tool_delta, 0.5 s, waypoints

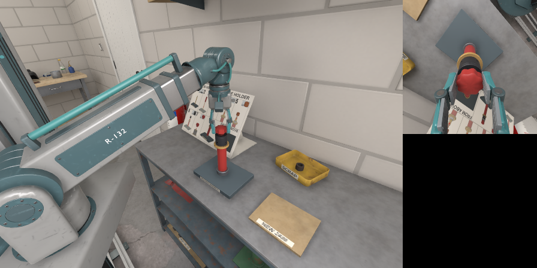R 42 311 568, 0 100 0, -100 0 7, 38. Base. Camera 1336, -4 50 87, 100 9 0

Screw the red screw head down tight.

R499500501500500537462 B500500500
